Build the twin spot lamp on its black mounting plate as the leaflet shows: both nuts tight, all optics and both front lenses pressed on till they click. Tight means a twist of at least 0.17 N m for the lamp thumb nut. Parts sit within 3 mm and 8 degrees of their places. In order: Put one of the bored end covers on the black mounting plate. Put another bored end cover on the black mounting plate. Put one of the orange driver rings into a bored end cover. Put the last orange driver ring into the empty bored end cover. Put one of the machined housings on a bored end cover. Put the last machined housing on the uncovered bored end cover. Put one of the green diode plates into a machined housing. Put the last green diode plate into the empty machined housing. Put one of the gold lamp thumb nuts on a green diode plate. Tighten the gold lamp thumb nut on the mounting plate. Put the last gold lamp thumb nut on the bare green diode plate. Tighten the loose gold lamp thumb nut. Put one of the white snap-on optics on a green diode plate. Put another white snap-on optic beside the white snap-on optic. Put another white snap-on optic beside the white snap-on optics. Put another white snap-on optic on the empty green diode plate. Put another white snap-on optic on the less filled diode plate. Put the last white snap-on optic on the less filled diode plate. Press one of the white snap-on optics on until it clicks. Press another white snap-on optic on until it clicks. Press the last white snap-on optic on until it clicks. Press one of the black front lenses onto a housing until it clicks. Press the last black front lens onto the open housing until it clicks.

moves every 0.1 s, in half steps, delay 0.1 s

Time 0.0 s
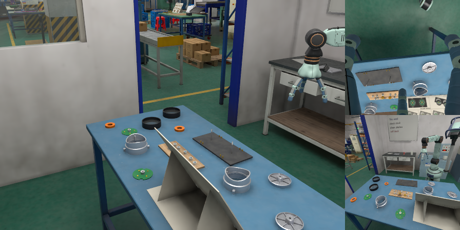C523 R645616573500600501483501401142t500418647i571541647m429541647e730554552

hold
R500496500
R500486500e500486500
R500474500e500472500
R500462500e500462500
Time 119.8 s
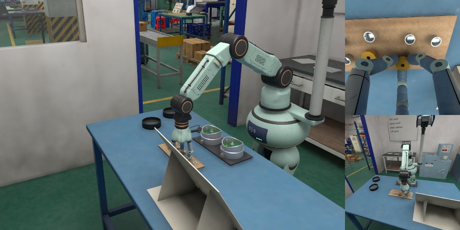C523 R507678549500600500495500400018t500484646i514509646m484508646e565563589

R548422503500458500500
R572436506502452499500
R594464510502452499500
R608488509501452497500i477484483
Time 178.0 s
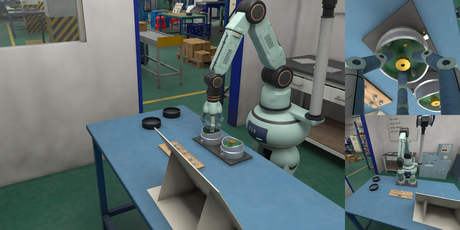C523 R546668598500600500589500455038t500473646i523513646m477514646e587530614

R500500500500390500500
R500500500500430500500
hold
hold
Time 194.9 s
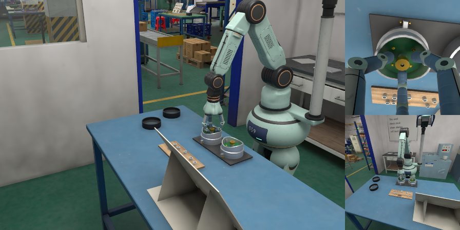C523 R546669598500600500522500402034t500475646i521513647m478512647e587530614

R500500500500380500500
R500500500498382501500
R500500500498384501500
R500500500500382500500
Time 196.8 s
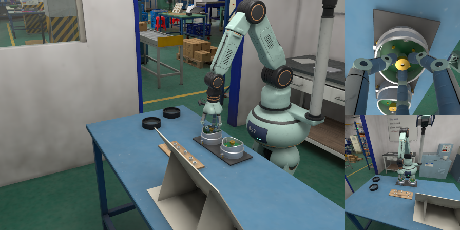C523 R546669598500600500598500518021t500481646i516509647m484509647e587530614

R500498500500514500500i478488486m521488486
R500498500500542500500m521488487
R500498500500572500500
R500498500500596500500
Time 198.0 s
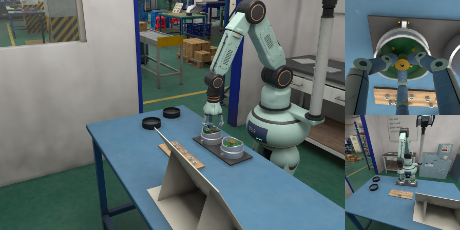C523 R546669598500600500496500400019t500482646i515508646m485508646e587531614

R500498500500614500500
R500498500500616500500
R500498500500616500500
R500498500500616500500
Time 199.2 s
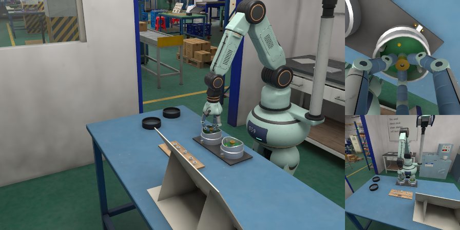C523 R546669598500600500453500588019t500482646i515508646m485508646e587531614

R499498498500616500500
R499498498500616500500
R500498500500616500500
R500498500502616499500
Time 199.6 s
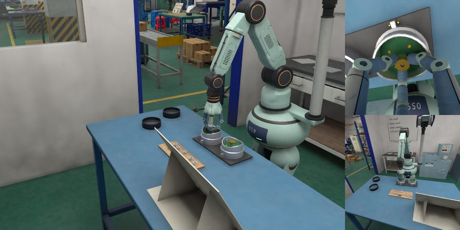C523 R546669598500600500537500593019t500483645i515509646m485509646e587531614

R500498500502590499500
R500498500500544500500
hold
hold
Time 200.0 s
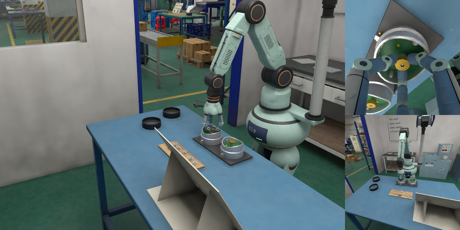C523 R546669598500600500585500553019t500482646i515509646m485509646e587531614

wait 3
R500496500
hold
hold
R500496500500498500500t500512494i484491491m516491491
R500496500500494500500t500504498i494497497m506497497
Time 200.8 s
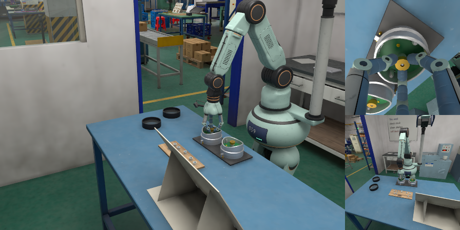C523 R546669598500600500585500553019t500482646i515509646m485508646e587531614

R500496500500484500500t500499500i501500500m499501500
R499498498500468500500t500497500i503501500m498502500
R499498498500434500500t500496500i504501500m497502500
R500498500500404500500t500496500
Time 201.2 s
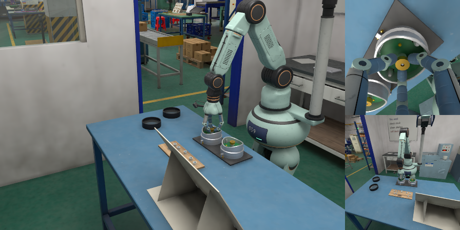C523 R546669598500600500577500564023t500481646i517510646m483509647e587530614

R500500500498390501500t500498500i502501500m498501500
R502502499498386501500i502501500m498501500
R500500500500386500500t500499500i502501500m498502500
R500500500500388500500t500498501
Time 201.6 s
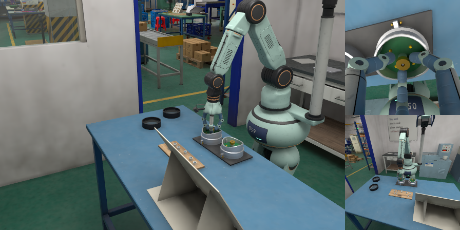C523 R546669598500600500509500600029t500477646i520511646m481511646e587530614

R500500500500386500500i501501500
R501500502500386500500
R500500500500388500500
R500500500499386498500
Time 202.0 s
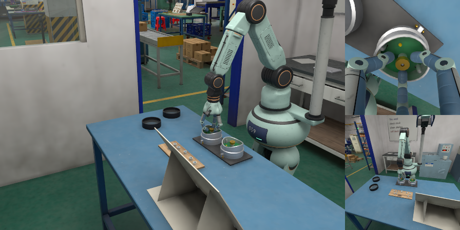C523 R546668598500600500432500573032t500476647i521512646m479512646e587530614

R500500500499386498500
R500500500498388501500
R500500500498388501500
R500500500500386500500
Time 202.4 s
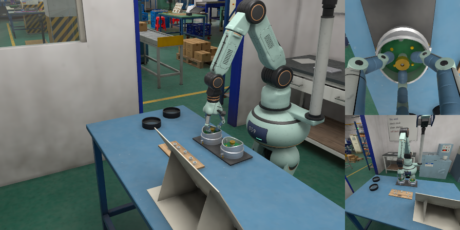C523 R546669598500600500400500496033t500475647i521512646m479512646e587530614

R500500500500386500500
R500500500500388500500
R500500500500386500500
R500500500500386500500
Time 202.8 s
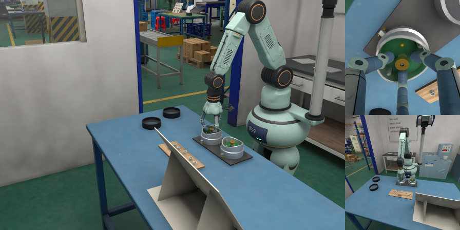C523 R546669598500600500437500422033t500475647i521512646m479512646e587530614

R500500500500386500500
R500500500500388500500
R500500500500386500500
R500500500498386501500
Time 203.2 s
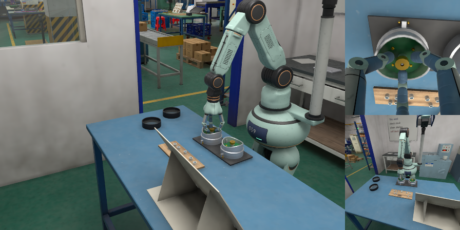C523 R546669598500600500517500401033t500475647i521512646m479512646e587530614

R500500500498386501500
R500500500500388500500
R500500500500386500500
R500500500500394500500
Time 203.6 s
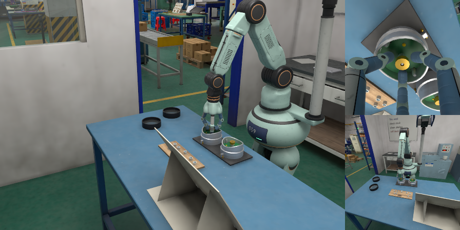C523 R546669598500600500590500457033t500475647i521512646m479512646e587530614

R500500500500432500500
hold
hold
hold
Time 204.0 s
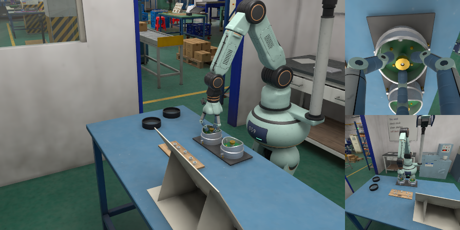C523 R546669598500600500600500497033t500475647i521512646m479512646e587530614

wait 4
Rt500505500i496498500m504497500
R500502500
Rt500505500i496498500
Rt500505500i496498500m504498500
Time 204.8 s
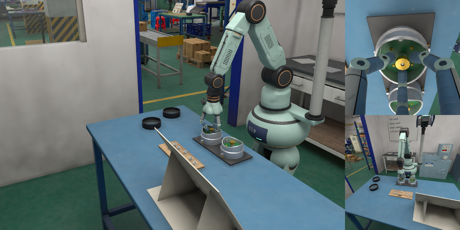C523 R546669598500600500600500496027t500479647i519511646m481511647e587531614

Rt500505500i496498500m504498500
Rt500500499i500499500m504498500
Rt500506497i494496497m506497497
R500500500t500515492i482489489m518490489
Rt500524487i473484481m526485481
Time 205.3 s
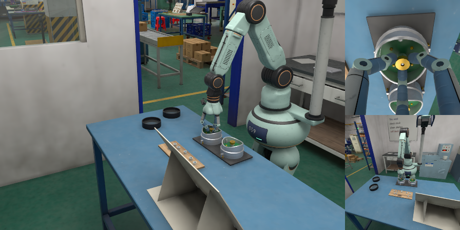C523 R546669598500600500600500496020t500482646i516509646m485509646e587531614

Rt500519490i478487486m521488486
R500498500500514500500t500518491
R500498500500540500500m520488487
R500498500500570500500
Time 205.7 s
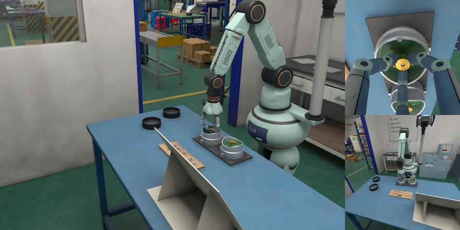C523 R546669598500600500599500488019t500483646i516510646m486509646e587531614

R500498500500598500500t500518491i478486486
R500498500500612500500t500520490i476485484m522486485
R500498500500616500500t500522488i473484481m525485482
R500498500502618499500t500524486i471482478m527483479
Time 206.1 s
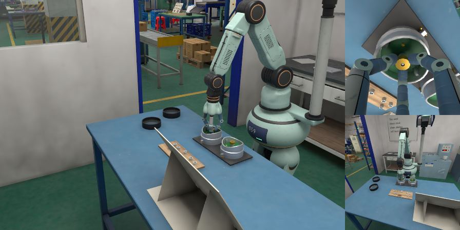C523 R546669598500600500566500425018t500483646i516510646m486508646e587531614

R500498500502618499500
R500498500500616500500t500525486
R503498501500616500500m527485480
R502498499500618500500
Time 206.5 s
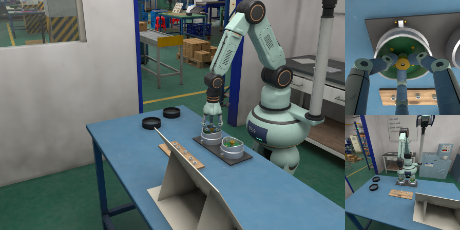C523 R546669598500600500484500401018t500483646i515510646m486506645e587531614

R502498499500616500500
R502498499500616500500i472481479m528487480
R502498499500618500500
R501498497500618500500
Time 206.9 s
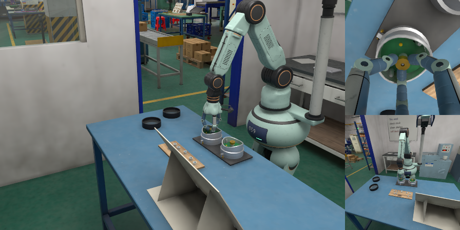C523 R546669598500600500414500449018t500483646i515510646m486507645e587531614

R501498497500616500500
R499498498500616500500i472480479m528486480
R499498498500616500500
R498498496500592500500
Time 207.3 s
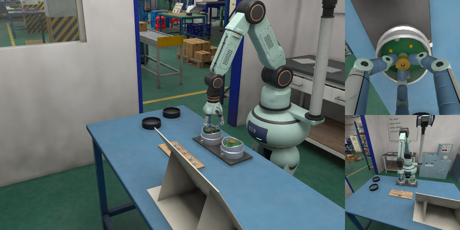C523 R546669598500600500410500543018t500483646i516509646m487508645e587531614

R498498496500546500500
hold
Ri469485478m525481480
hold
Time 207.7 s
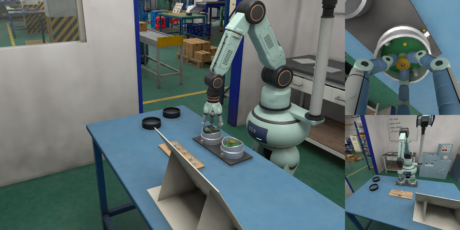C523 R546669598500600500421500561018t500483646i517506646m488511645e587531614

R497498499500512500500
R498498496500534500500i469486478m524480480
R498498496501550502500
R497498499501556502500i468487478m524478480
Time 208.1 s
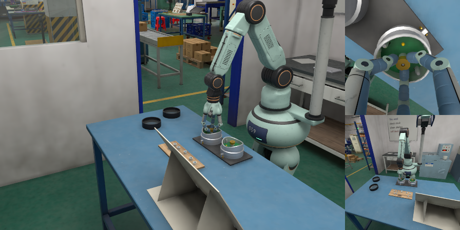C523 R547669598501600500432500574018t500484646i517506646m488511645e587531614

R497498499500544500500
R497498499500522500500
hold
Rt501524486i468488478m523478480
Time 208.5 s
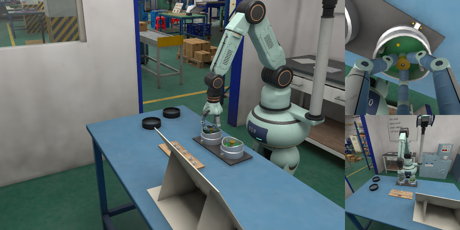C523 R547669598500600500453500588018t500484646i517507646m488510645e587531614

hold
R497498499500504500500
R499498498500516500500
R499498498500524500500
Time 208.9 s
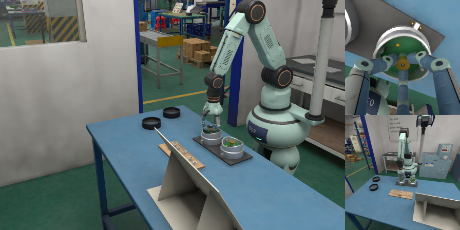C523 R546669598500600500456500590018t500484646i516507646m487510645e587531614

R499498498500526500500t501524486i468488478m524477479
R497498499500520500500
R497498499501510502500
hold
